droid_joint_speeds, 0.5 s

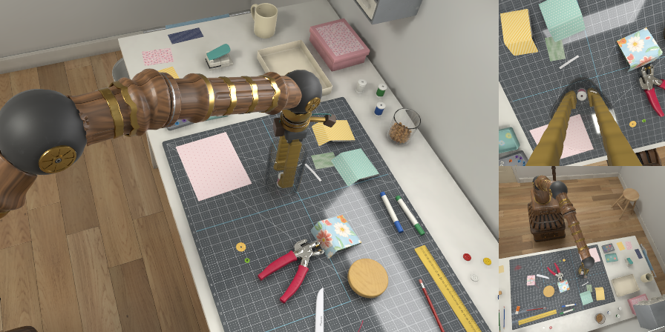R joints -13 51 64 0 64 -158, 1083 253 72, 0 0 -100, -15 -99 0, 32. Camera 685 -383 1167, 24 52 -82, 94 -34 5

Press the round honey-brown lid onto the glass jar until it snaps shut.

[0.00, -0.10, -0.17, 0.00, 0.28, 0.00, 0.77]
